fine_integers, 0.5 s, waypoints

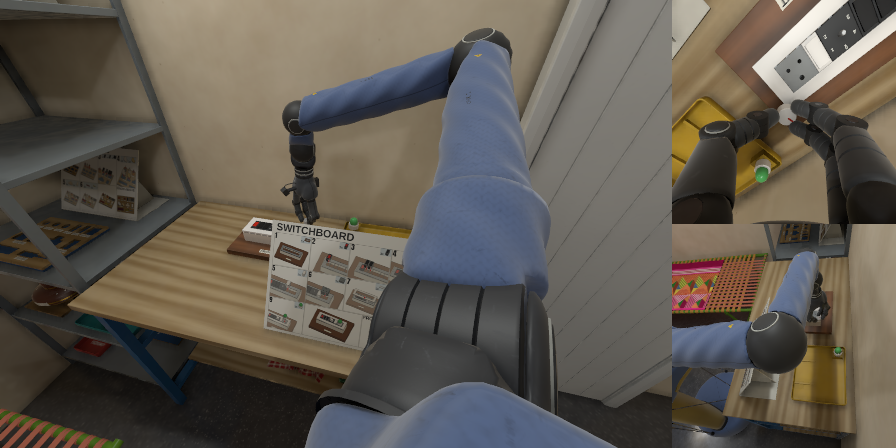R 598 -669 116, 4 -4 -100, 91 -42 5, 13, tips 0 -18 175, 15 18 177, -15 18 177. Head -58 36. Camera 101 -82 649, 43 -68 -59, -84 -54 0
59783,-66933,11580,26005,16680,239,1290,0,-1751,17533,1517,1778,17719,-1517,1799,17706,-10039,6254

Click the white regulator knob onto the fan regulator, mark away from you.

67898,-61354,12688,27272,14442,258,0,0,-137,16816,1517,212,17050,-1517,535,17217,-10017,6252
